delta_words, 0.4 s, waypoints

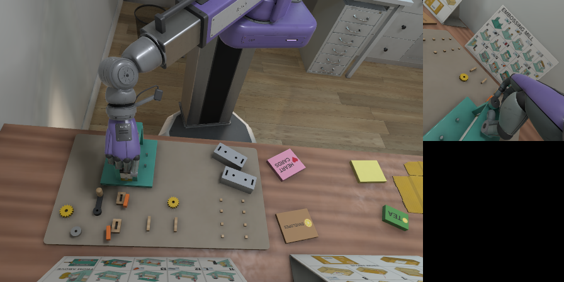R -88 653 372, -1 100 1, 20 1 -98, 13, tips 17 25 104, 17 70 106, 6 36 86, -8 31 78, -18 32 70. Base. Camera 766, 14 81 58, 98 -18 0

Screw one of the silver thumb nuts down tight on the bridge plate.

R near 2 ccw 56 tipright 1 open 1t500500500i499500500m500500500r500500500l500500501 B500500500
